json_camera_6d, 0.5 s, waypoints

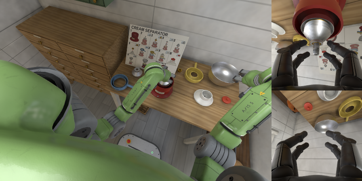R 541 -41 535, 47 -2 88, -69 -63 35, 47, tips 18 -31 146, 18 31 146, -18 31 147, -18 -31 147. L 198 -101 705, 47 -10 88, -76 -55 34, 51, tips 18 34 147, 18 -33 147, -18 -27 146, -18 27 146. Base. Camera 730, 0 -48 -88
{"right": {"position": [0.541, -0.041, 0.535], "rotation": [-0.550, 0.775, 0.311, -0.692, -0.631, 0.350], "gripper": 0.047, "thumb": [0.018, -0.031, 0.146], "index": [0.018, 0.031, 0.146], "middle": [-0.018, 0.031, 0.147], "ring": [-0.018, -0.031, 0.147]}, "left": {"position": [0.198, -0.101, 0.705], "rotation": [-0.451, 0.826, 0.337, -0.758, -0.554, 0.345], "gripper": 0.051, "thumb": [0.018, 0.034, 0.147], "index": [0.018, -0.033, 0.147], "middle": [-0.018, -0.027, 0.146], "ring": [-0.018, 0.027, 0.146]}, "base": [0.000, 0.000, 0.000]}

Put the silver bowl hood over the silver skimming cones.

{"right": {"position": [0.541, -0.041, 0.535], "rotation": [-0.550, 0.775, 0.311, -0.692, -0.631, 0.350], "gripper": 0.047, "thumb": [0.018, -0.031, 0.146], "index": [0.018, 0.031, 0.146], "middle": [-0.018, 0.031, 0.146], "ring": [-0.018, -0.031, 0.146]}, "left": {"position": [0.195, -0.104, 0.694], "rotation": [-0.451, 0.826, 0.338, -0.758, -0.554, 0.345], "gripper": 0.058, "thumb": [0.018, 0.037, 0.147], "index": [0.018, -0.037, 0.147], "middle": [-0.018, -0.036, 0.147], "ring": [-0.018, 0.036, 0.147]}, "base": [0.000, 0.000, 0.000]}
